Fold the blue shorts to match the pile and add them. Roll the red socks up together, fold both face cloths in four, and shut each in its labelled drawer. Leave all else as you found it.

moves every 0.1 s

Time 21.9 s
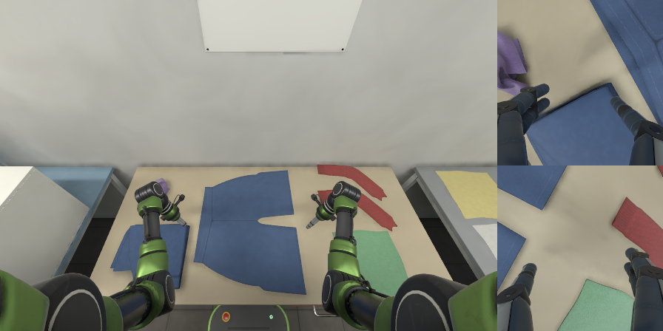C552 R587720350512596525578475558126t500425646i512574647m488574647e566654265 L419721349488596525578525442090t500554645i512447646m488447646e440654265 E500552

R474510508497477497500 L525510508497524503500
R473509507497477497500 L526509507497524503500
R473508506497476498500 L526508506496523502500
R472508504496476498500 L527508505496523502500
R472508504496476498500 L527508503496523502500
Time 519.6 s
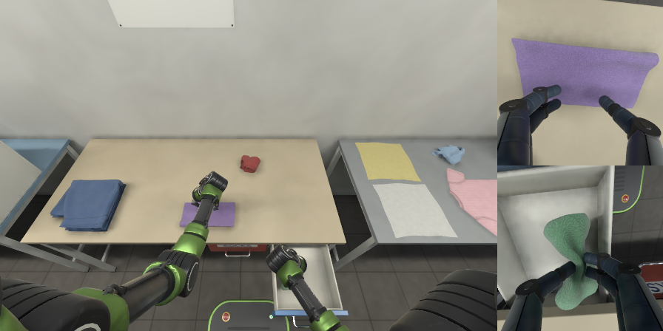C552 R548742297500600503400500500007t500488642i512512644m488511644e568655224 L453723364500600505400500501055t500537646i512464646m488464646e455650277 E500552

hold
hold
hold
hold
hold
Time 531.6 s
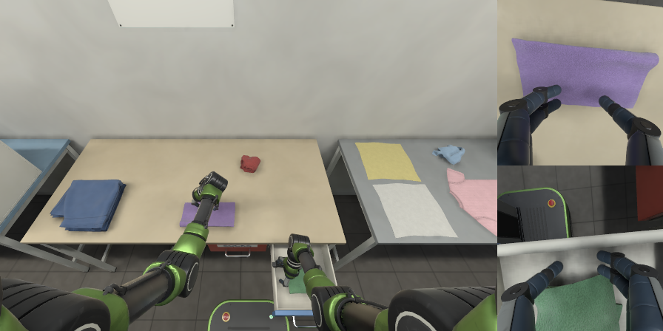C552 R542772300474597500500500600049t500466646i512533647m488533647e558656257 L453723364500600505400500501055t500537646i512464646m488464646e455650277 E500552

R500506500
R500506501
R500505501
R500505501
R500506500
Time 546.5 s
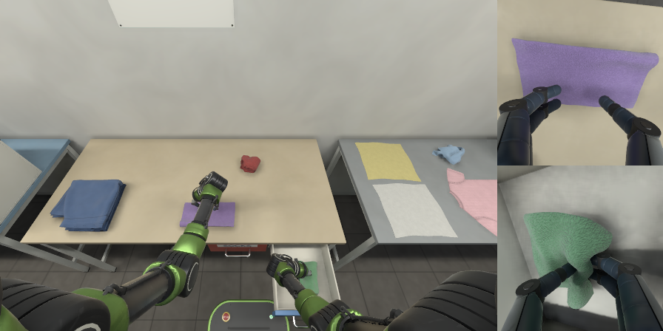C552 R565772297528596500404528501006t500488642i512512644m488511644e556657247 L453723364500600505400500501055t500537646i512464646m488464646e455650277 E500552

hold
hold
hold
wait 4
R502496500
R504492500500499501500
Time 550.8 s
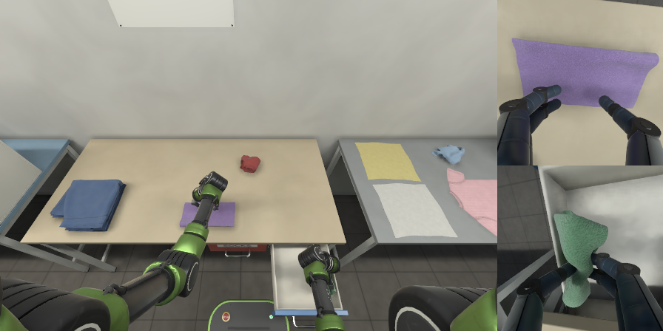C552 R587747297517599499401517500006t500488642i512512645m488511644e558655221 L453723364500600505400500501055t500537646i512464646m488464646e455650277 E500552

R495504499500500498500
R491508500501500496500
R487512500501500495500
R486513500501500494500
R486513499500500494500
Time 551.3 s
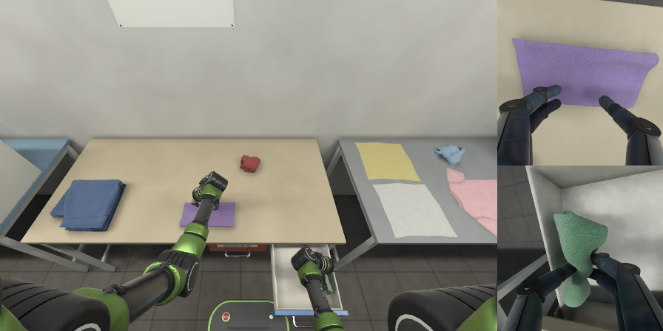C552 R584751297522598500402522500006t500488642i512512645m488511644e560655223 L453723364500600506400500501055t500537646i512464646m488464646e455650277 E500552

R486513499500500494500
R486515499500500494500
R485516499500500494500m500483492
R484517500500500494500
R484518499500500494500t500523488
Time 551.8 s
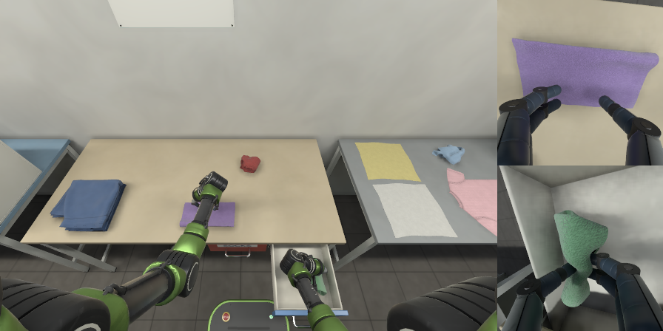C552 R578758297531595500405531500006t500488642i512512645m488510644e561656231 L453723364500600506400500501055t500537646i512464646m488464646e455650277 E500552

R483518500500500494500
R484518499500500494500
R485518499500500494500
R487517499500500495500
R489516500500500495500m500483492
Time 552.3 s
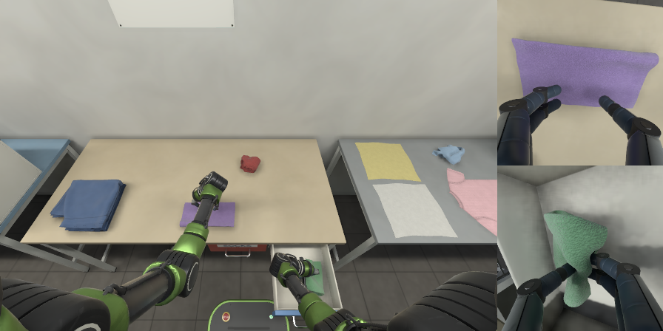C552 R572765297539592500408539500006t500488643i512512645m488510644e558657242 L453723364500600506400500501055t500537646i512464646m488464646e455650277 E500552

R490515500500500495500i500481492
R490515500500500495500
R490514499500500495500
hold
Rt500524487
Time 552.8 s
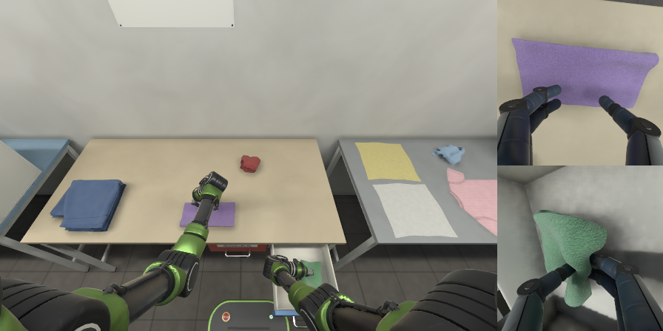C552 R569770297545589501411545500005t500488643i512511644m488510644e551656256 L453723364500600505400500501055t500537646i512464646m488464646e455650277 E500552

R499501499
hold
hold
hold
R499500499
R498500499t500522488i500483492m500484493
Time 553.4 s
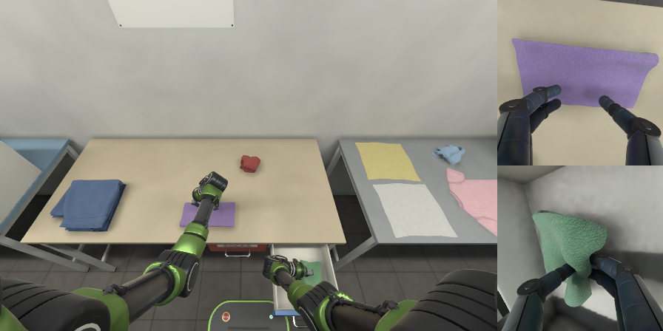C552 R569771297545589500411545500005t500488643i512511644m488510644e550656257 L453723364500600505400500501055t500537646i512464646m488464646e455650277 E500552

R497501499t500519490i500485494m500486495
R496501499t500518491i500486494m500488495
R496501499t500513494i500491496m500492497
R496501499t500501499i500501500m500502500
Rt500493502i500507502m500508502
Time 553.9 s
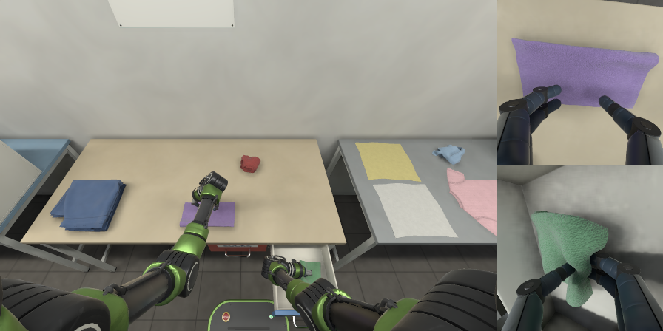C552 R568771297545589500411545500008t500487643i512512645m488511645e549655259 L453723364500600506400500501055t500537646i512464646m488464646e455650277 E500552

R497500500t500491502i500508502m500510502
R497500500t500490502i500510501m500511502
R496501499t500492501m500507501
R496501499i500506500m500505500
R497501499i500503500
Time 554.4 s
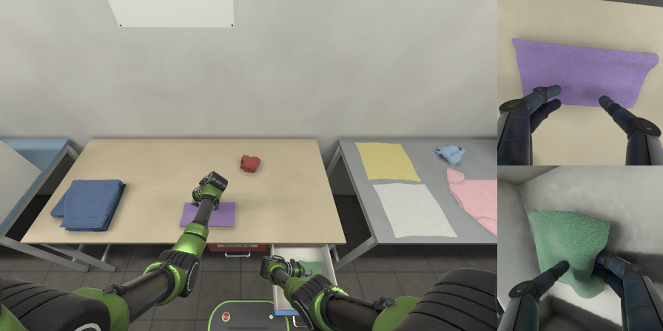C552 R566772297545589500411545500032t500474646i512524647m488524647e547655261 L453723364500600506400500501055t500537646i512464646m488464646e455650277 E500552

R498500499i500501500
hold
hold
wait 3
R499500500499500502500t500499500i500501500m500502500
R499499500499500504500t500497500i500503500m500503500
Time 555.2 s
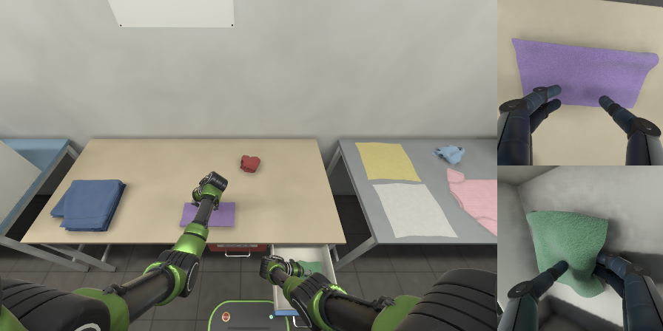C552 R565772297545589500411545500035t500473646i512525647m488525647e546654261 L453723364500600505400500501055t500537646i512464646m488464646e455650277 E500552

R499499500499500506500
R499498499500500507500t500499500i500501500m500501500
R500498499500500508500
R501497499500500509500t500502500i500499500m500499500
R501497499500500510500t500501500
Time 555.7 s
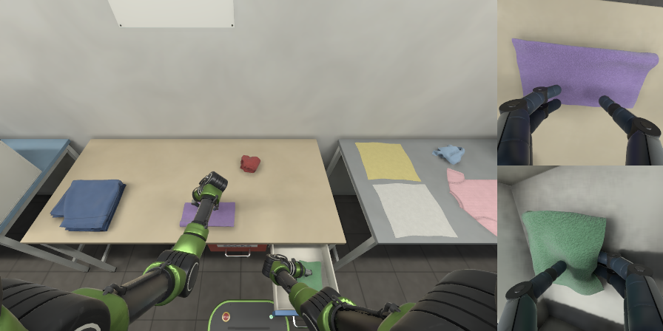C552 R565772297536593499407536500039t500472646i512527647m488527647e553656253 L453723364500600505400500501055t500537646i512464646m488464646e455650277 E500552

R501496499500500510500t500501500
R501496499501500511500t500505498i500497499m500497499
R502496500501500511500t500508498i500494499m500494499
R502497499501500510500t500508498i500494499
R502497499500500509500
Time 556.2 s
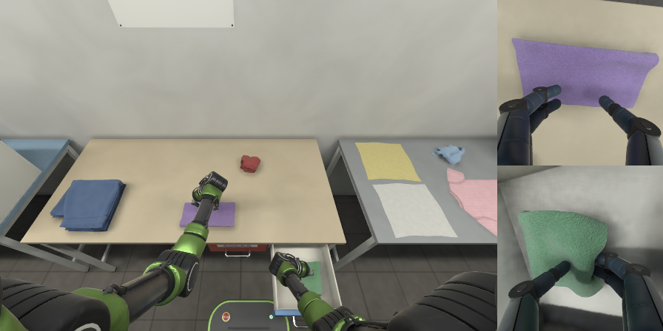C552 R565771297522598499402522500027t500479644i512523646m488523646e558657243 L453723364500600505400500501055t500537646i512464646m488464646e455650277 E500552

R501497499500500507500t500502500m500498500
Rt500500501
Rt500499501
hold
Ri500500501m500500501
Rt500499501m500501501
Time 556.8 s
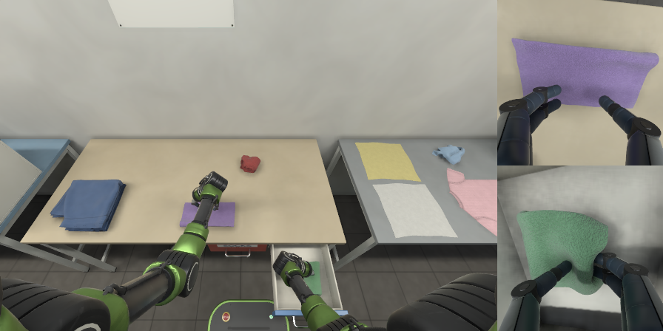C552 R565770297516599499401516500025t500479645i512521647m488521647e559657239 L453723364500600505400500501055t500537646i512464646m488464646e455650277 E500552

hold
hold
R500500500t500501500i500499500m500499500
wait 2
R501499499501500500500
R503498499t500504500i500496500m500496500
R504498499501500499500i500495500m500495500
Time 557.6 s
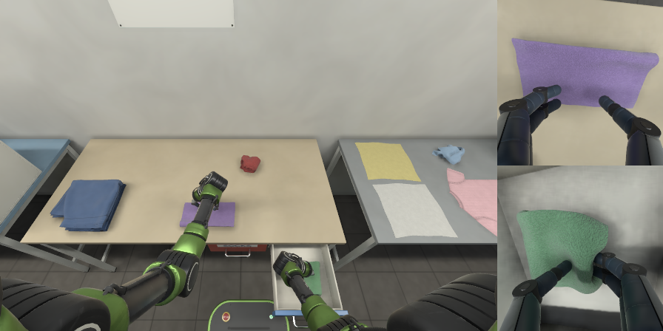C552 R566770297516599499401516500023t500480645i512520647m488520647e560657239 L453723364500600505400500501055t500537646i512464646m488464646e455650277 E500552

R504498500t500505500i500495500m500495500
R504498500t500505500i500495500m500495500
R504498499501500500500t500505500i500494500m500495500
R504499499t500505500i500494500m500495500
R503499499t500506500i500493500m500495500
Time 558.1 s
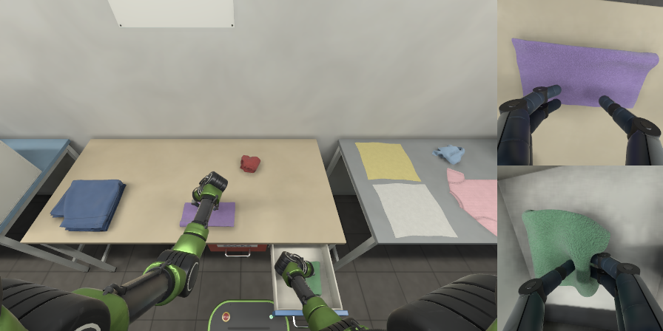C552 R567769297516599500401516500012t500485646i512515648m488513647e560657238 L453723364500600505400500501055t500537646i512464646m488464646e455650277 E500552

Rt500507499i500492499m500494500
Rt500503499i500491499m500494500
Ri500495498m500493499
Rm500492499
Rm500492499
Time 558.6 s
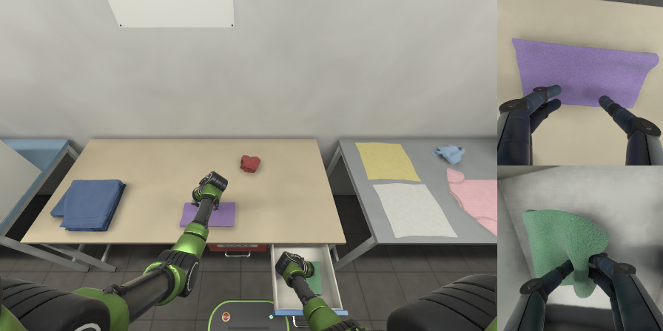C552 R568769297516599501401516500008t500485647i512513648m488508648e560657238 L453723364500600505400500501055t500537646i512464646m488464646e455650277 E500552

Rm500492498
Rt500515494i500487495m500489495
Rt500526487i500479491m500482490
Rt500534480i500473486m500475485
hold
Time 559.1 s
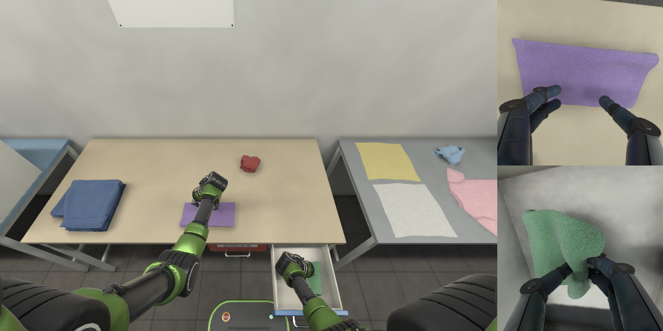C552 R568769297516599501401516500004t500487646i512509647m488506647e560657238 L453723364500600506400500501055t500537646i512464646m488464646e455650277 E500552

Rt500532481m500476486
hold
R501499499
R503496499
R505493499
R506490499500500499500
R507489499
